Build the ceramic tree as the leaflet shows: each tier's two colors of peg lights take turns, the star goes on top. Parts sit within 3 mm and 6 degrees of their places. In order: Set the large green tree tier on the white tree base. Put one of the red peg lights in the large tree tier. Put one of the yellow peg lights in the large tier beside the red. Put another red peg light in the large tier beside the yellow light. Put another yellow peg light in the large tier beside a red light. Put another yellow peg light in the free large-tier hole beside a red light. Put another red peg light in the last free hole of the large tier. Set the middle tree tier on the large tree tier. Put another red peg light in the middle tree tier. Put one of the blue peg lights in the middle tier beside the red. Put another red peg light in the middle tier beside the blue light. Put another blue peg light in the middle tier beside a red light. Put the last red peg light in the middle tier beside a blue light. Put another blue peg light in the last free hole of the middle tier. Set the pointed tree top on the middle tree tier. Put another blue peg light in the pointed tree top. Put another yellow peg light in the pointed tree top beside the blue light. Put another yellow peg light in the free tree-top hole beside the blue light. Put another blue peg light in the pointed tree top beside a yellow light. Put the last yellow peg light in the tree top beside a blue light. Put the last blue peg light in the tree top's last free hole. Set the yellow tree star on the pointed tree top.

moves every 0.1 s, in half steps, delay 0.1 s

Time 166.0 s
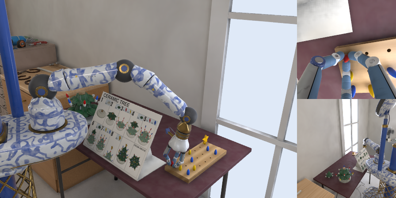C522 R531687514480598508598520508010t500486648i511506648m489506647e476584528

Rm511494494
hold
R498492499
R500482500
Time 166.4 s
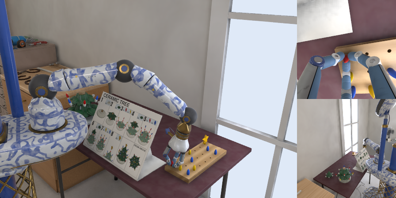C522 R530687514479598508598520508009t500487646i510506647m490505646e476584528

R500464500
R500454500
R500468500
R500488500
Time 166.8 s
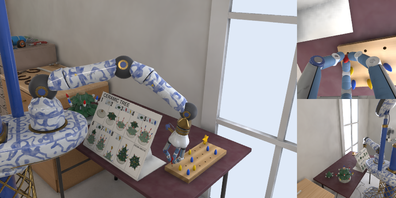C522 R530681514480598508598520508009t500487646i510506647m490505646e475580528

hold
hold
R512490507499500502500
R522482518
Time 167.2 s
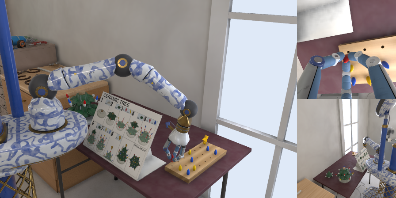C522 R531679514479597508598520508009t500487646i510506647m490505646e475579528

R521474537
R516468557497500501500
R499466580
R481468594499500502500
